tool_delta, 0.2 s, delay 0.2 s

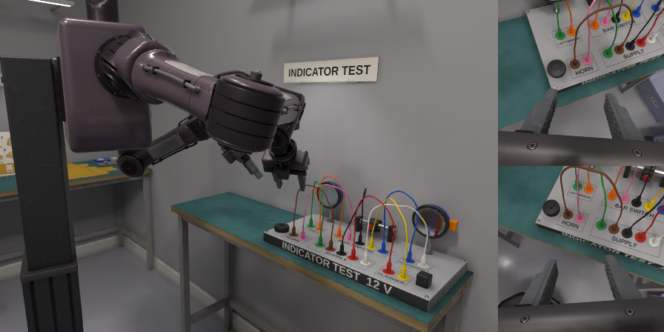R 118 244 922, 24 78 57, 93 0 -38, 55. L 22 245 1069, 59 78 19, 31 0 -95, 55. Base. Camera 1316, 0 21 98, 100 -1 0

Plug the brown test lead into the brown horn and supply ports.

R502505505500500500500 L503500506500499500500 B479502500
